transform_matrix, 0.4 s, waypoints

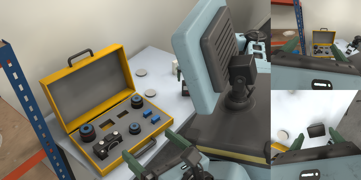R 343 -415 107, 8 -18 -98, -92 -40 0, 85. L 178 299 488, 91 -40 -9, -41 -90 -17, 110. Base. Camera -10 612 961, 42 -63 -65, -87 -49 -8
right matrix: 0.387 -0.918 0.080 0.343 -0.901 -0.395 -0.177 -0.415 0.195 -0.004 -0.981 0.107; gripper: 0.085
left matrix: 0.016 -0.409 0.912 0.178 -0.191 -0.897 -0.399 0.299 0.981 -0.168 -0.092 0.488; gripper: 0.110
base: 0.000 0.000 0.000

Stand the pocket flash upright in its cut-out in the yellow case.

right matrix: 0.380 -0.922 0.079 0.342 -0.904 -0.388 -0.178 -0.416 0.195 -0.004 -0.981 0.102; gripper: 0.076
left matrix: 0.016 -0.409 0.912 0.177 -0.191 -0.897 -0.399 0.299 0.981 -0.168 -0.092 0.488
